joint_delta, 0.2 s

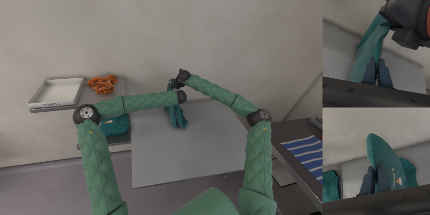R joints 109 30 -93 81 -95 65 51, 999 -77 293, 58 23 -78, 12 -97 -20, 8. L joints 122 20 -107 99 66 -66 -77, 877 -82 290, 78 -8 -62, 12 -95 28, 8. Torso joints 490. Base. Camera 33 123 966, 73 -9 -67, -10 -99 2

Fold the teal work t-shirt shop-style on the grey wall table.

R491485495510477484531496 L492531493529481512513498 B500500500
